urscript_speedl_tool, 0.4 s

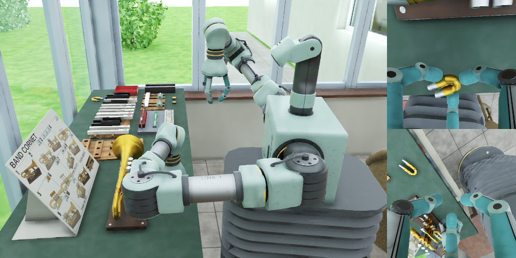R 76 417 1157, 0 100 0, 53 0 -85, 31, tips 0 -24 147, 21 12 147, -20 12 147. L -69 683 893, 0 100 0, -52 0 86, 29, tips 0 21 130, 22 -10 131, -21 -10 131. Base. Camera 735, 0 43 90, 100 0 0

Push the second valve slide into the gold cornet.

speedl(in_tool([0.000, 0.000, 0.000, 0.00, 0.00, 0.00]), a=5) # right
rq_move(198) # right
set_thumb([0.000, 0.000, 0.000]) # right
set_index([0.000, 0.000, 0.000]) # right
set_middle([0.000, 0.000, 0.000]) # right
speedl(in_tool([0.007, 0.013, -0.053, 0.00, 0.01, 1.38]), a=5) # left
rq_move(229) # left
set_thumb([0.000, 0.000, 0.000]) # left
set_index([0.000, 0.000, 0.000]) # left
set_middle([0.000, 0.000, 0.000]) # left
set_base([0.000, 0.000, 0.000])
